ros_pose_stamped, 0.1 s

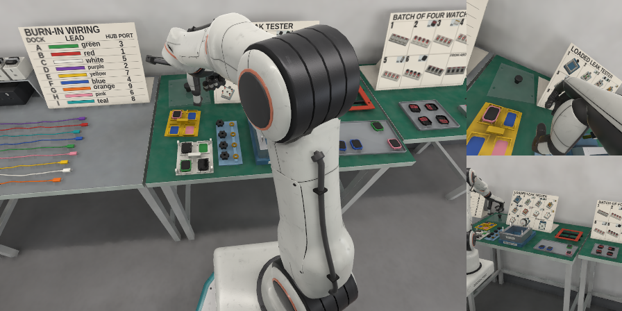R 699 185 114, 1 0 -100, 93 -37 1, 25, tips 24 34 154, 23 99 156, 9 62 105, -14 58 92, -31 57 82. Base. Head -6 54. Camera 14 150 673, 58 -6 -81, -10 -99 0
pose: {position: {x: 0.6988, y: 0.1852, z: 0.1139}, orientation: {x: 0.829, y: 0.560, z: 0.005, w: 0.003}}
gripper: {position: 0.0254}
thumb: {thumb_x: 0.0240, thumb_y: 0.0338, thumb_z: 0.1544}
index: {index_x: 0.0235, index_y: 0.0992, index_z: 0.1565}
middle: {middle_x: 0.0088, middle_y: 0.0618, middle_z: 0.1049}
ring: {ring_x: -0.0140, ring_y: 0.0579, ring_z: 0.0918}
little: {little_x: -0.0311, little_y: 0.0572, little_z: 0.0819}
base: {forward: 0.0000, left: 0.0000, turn_left: 0.000}
head: {pan: -0.104, tilt: 0.941}

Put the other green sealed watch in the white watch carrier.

pose: {position: {x: 0.6866, y: 0.1187, z: 0.1279}, orientation: {x: 0.861, y: 0.508, z: 0.002, w: 0.006}}
gripper: {position: 0.0255}
thumb: {thumb_x: 0.0239, thumb_y: 0.0339, thumb_z: 0.1543}
index: {index_x: 0.0233, index_y: 0.0991, index_z: 0.1565}
middle: {middle_x: 0.0088, middle_y: 0.0619, middle_z: 0.1051}
ring: {ring_x: -0.0140, ring_y: 0.0569, ring_z: 0.0938}
little: {little_x: -0.0301, little_y: 0.0562, little_z: 0.0839}
head: {pan: -0.106, tilt: 0.941}
